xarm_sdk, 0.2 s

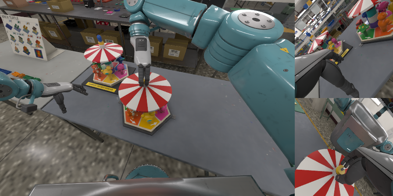R 464 -3 230, 0 0 -100, -100 3 0, 36, tips 15 21 125, 21 72 126, 4 72 125. L 453 330 106, 0 0 -100, -87 50 0, 96, tips 15 12 123, 21 -106 124, 4 -106 125. Base. Camera 170 -2 486, 61 -2 -79, -3 -100 0
right.set_servo_cartesian([464.0, -2.6, 230.5, 179.9, 0.0, -91.8])
right.set_gripper_position(316)
right.move_thumb(14.5, 21.4, 124.6)
right.move_index(21.2, 72.5, 125.7)
right.move_middle(3.9, 71.7, 125.3)
left.set_servo_cartesian([452.7, 330.5, 106.4, -179.8, -0.2, -119.8])
left.set_gripper_position(850)
left.move_thumb(15.2, 12.0, 123.1)
left.move_index(21.2, -105.7, 124.2)
left.move_middle(4.1, -106.2, 125.3)
base.move(0.0, 0.0, 0.0)

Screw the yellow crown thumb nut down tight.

right.set_servo_cartesian([463.9, -2.6, 229.5, 179.9, 0.0, -95.8])
right.set_gripper_position(256)
right.move_thumb(15.5, 27.4, 124.6)
right.move_index(21.2, 66.4, 125.7)
right.move_middle(3.9, 67.7, 125.3)
left.set_servo_cartesian([453.0, 330.5, 106.1, -179.8, -0.2, -119.8])
